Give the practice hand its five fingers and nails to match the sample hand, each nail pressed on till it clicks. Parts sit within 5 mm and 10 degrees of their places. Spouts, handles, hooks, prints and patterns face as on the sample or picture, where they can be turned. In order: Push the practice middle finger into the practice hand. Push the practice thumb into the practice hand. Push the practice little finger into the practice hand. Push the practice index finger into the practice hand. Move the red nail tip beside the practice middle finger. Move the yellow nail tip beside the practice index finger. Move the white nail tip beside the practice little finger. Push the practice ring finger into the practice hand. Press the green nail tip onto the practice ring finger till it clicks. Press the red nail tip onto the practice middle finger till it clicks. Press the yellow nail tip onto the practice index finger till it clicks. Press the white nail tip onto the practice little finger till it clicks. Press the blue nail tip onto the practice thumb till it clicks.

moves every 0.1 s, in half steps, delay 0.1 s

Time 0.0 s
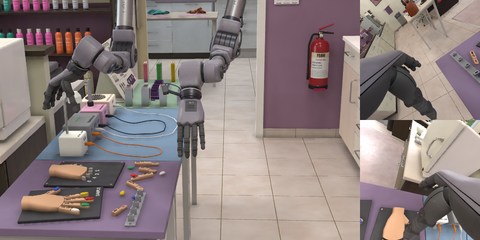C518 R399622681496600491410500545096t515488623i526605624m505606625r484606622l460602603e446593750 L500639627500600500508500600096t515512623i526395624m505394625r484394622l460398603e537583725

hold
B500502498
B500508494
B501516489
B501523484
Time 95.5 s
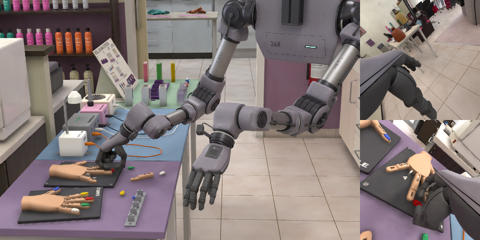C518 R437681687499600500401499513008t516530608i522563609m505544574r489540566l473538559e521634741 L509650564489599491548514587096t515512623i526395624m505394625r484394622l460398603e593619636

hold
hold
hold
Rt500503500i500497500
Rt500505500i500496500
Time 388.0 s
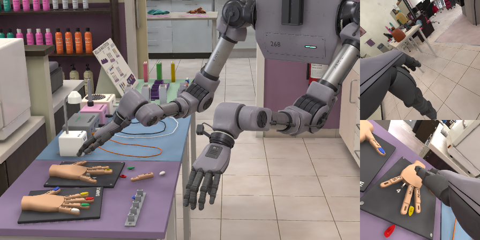C518 R433669685501600500401501516027t560601576i530639601m505647608r481637605l457615593e514632739 L509650564489599491548514587096t515512623i526395624m505394625r484394622l460398603e593619636

Rt497484515i492413500m500420512r505447517l505478511
Rt487474520i493415462m500397472r508406490l514436505
Rt477471518i497451449m500425444r507415450l515424472
Rt481481510i500488464r503456443l510448452
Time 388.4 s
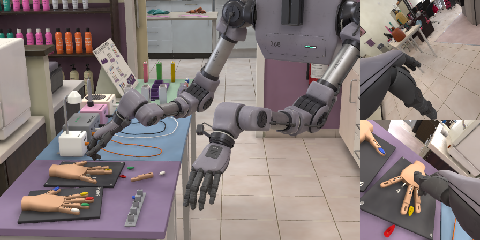C518 R433669685501600500401501516000t552581595i521545587m505550603r488559611l467569603e514632739 L509650564489599491548514587096t515512623i526395624m505394625r484394622l460398603e593619636

Rt488489504l503484461
Rt495498500i500500494m500500493l500499487
Rt497498501i500500498m500501495r500501494l500501495
Rt513485512m500501496
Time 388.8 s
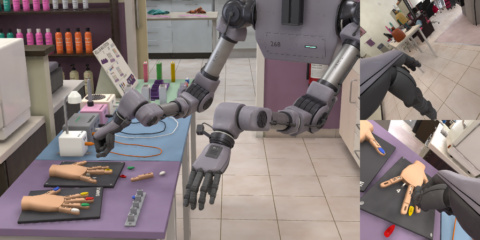C518 R433669685501600500401501516000t536567601i522541565m505539567r489536563l473536557e514632739 L509650564489599491548514587096t515512623i526395624m505394625r484394622l460398603e593619636

Rt517468515i500500499
Rt518467512
Rt522461503
Rt522457495
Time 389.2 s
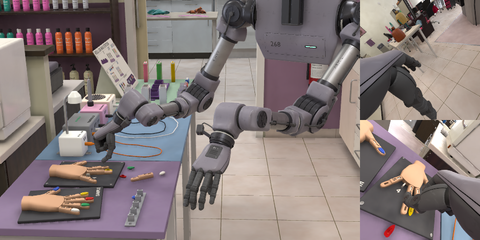C518 R433669685501600500401501516000t554535616i522542564m505540564r489537559l473536554e514632739 L509650564489599491548514587096t515512623i526395624m505394625r484394622l460398603e593619636

Rt521457487
Rt518463480
Rt516476479
Rt515488480
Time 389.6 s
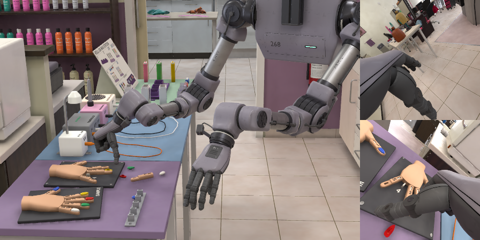C518 R433669685501600500401501516041t581485601i522542564m505540564r489537559l473536554e514632739 L509650564489599491548514587096t515512623i526395624m505394625r484394622l460398603e593619636

Rt514496482
Rt513502484
Rt513505484
Rt512506484
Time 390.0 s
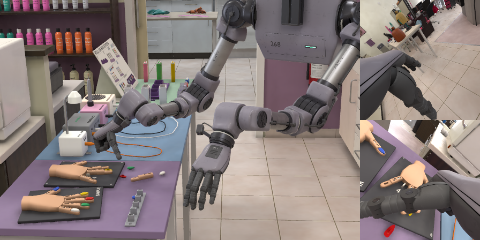C518 R433669685501600500401501516047t599479578i522542564m505540564r489537559l473536554e514632739 L509650564489599491548514587096t515512623i526395624m505394625r484394622l460398603e593619636

Rt486494514
Rt487493514
Rt486493514
Rt484494512
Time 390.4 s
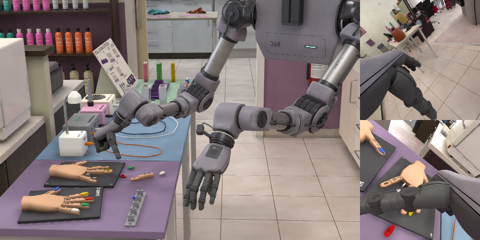C518 R433669685501600500401501516049t593477585i522542564m505540564r489537559l473536554e514632739 L509650564489599491548514587096t515512623i526395624m505394625r484394622l460398603e593619636

Rt484495512
Rt483495511
Rt482495509
Rt481495507
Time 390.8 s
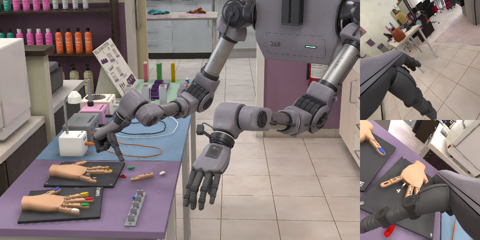C518 R433669685501600500401501516053t574473600i522542564m505540564r489537559l473536554e514632739 L509650564489599491548514587096t515512623i526395624m505394625r484394622l460398603e593619636

Rt481495506
Rt480497506
Rt480499506
Rt480500505
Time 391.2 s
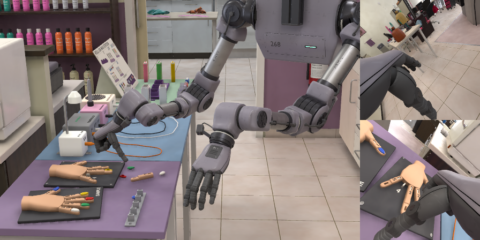C518 R433669685501600500401501516058t549468609i522542564m505540564r489537559l473536554e514632739 L509650564489599491548514587096t515512623i526395624m505394625r484394622l460398603e593619636

Rt480500503
Rt520504496
Rt521514502
Rt521522504
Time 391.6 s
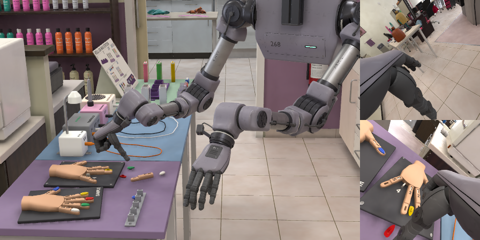C518 R433669685501600500401501516056t545470612i522542564m505540564r489537559l473536554e514632739 L509650564489599491548514587096t515512623i526395624m505394625r484394622l460398603e593619636

Rt520521499
Rt519515496
Rt517514493
Rt515515492
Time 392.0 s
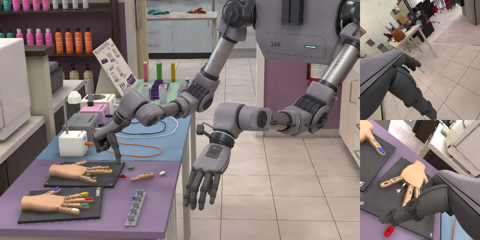C518 R433669685501600500401501516031t570494611i522542564m505540564r489537559l473536554e514632739 L509650564489599491548514587096t515512623i526395624m505394625r484394622l460398603e593619636

Rt515512490
Rt515505489
Rt513508488
Rt512509488
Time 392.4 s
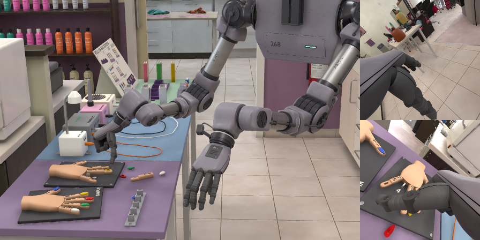C518 R433669685501600500401501516018t589507599i522542564m505540564r489537559l473536554e514632739 L509650564489599491548514587096t515512623i526395624m505394625r484394622l460398603e593619636

Rt511510487
Rt511508486
R499502492501496502500t510507485
R499502477502490506500t509507485
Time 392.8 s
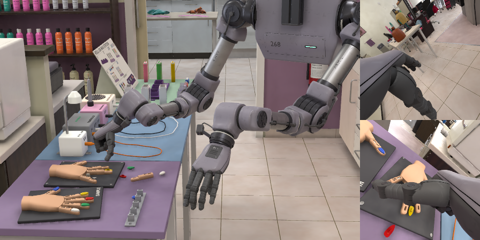C518 R433669685500600500401500516006t604519582i522542564m505540564r489537559l473536554e515632739 L509650564489599491548514587096t515512623i526395624m505394625r484394622l460398603e593619636

R497504457502484508500t508507484
R493506437504476511500t507508484
R490504423503470516500t505508484
R492506416504468518500t504508485
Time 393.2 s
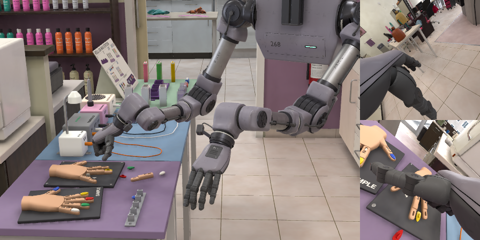C518 R431670674493600502400493501000t615529562i522542564m505540564r489537559l473536554e518634728 L509650564489599491548514587096t515512623i526395624m505394625r484394622l460398603e593619636

R492508416501468516500
R492506414501466516500
R490506417499466517500
R492506421497468516500t500500499
